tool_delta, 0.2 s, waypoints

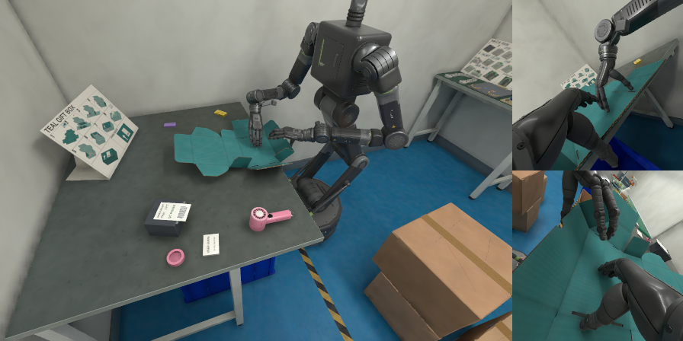R 25 754 1065, -1 100 -3, 8 -3 -100, 96, tips 15 -10 123, 21 106 124, 4 106 126, -12 107 122, -28 104 102. L 135 713 983, -54 83 16, 79 56 -23, 96, tips 16 18 121, 21 -104 125, 4 -107 125, -13 -107 122, -28 -102 103. Base. Camera 1569, 1 68 73, 100 -2 0

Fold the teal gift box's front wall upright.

R503498511502502499490t500505501i500499500m501499501r499500500l500501500 L484484512467499500494t498490503i500498499m500500500r500500500l499497498 B501499500
